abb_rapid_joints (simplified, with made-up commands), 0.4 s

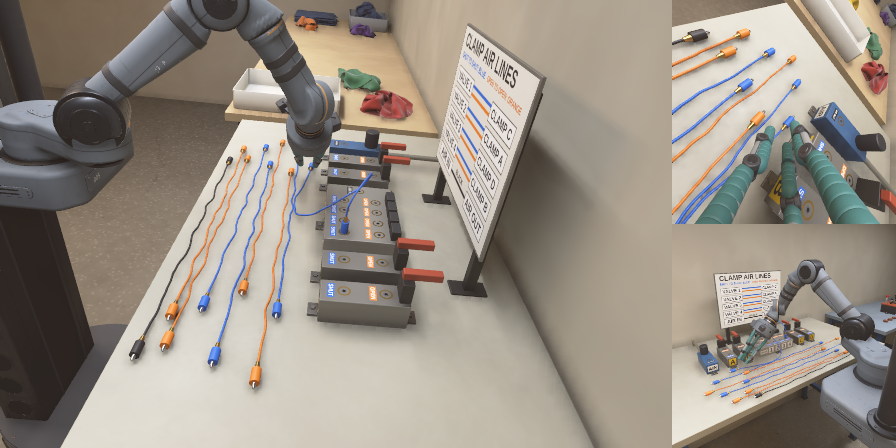R joints 25 -42 41 105 55 54 -54, 556 248 875, -2 70 -72, 0 72 70, 28. Torso joints 686. Base. Camera 603 -795 1362, 3 84 -54, 100 2 10
MoveAbsJ [25.0,-41.6,40.6,104.6,54.6,53.9,-53.6], v10, fine, tool0;
g_MoveTo 28.0;
Set_torso [685.5];
Set_base [0.0,0.0,0.0];

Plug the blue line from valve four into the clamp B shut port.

MoveAbsJ [25.1,-41.8,41.3,104.5,55.7,53.4,-54.5], v10, fine, tool0;
Set_base [0.0,-0.1,0.0];
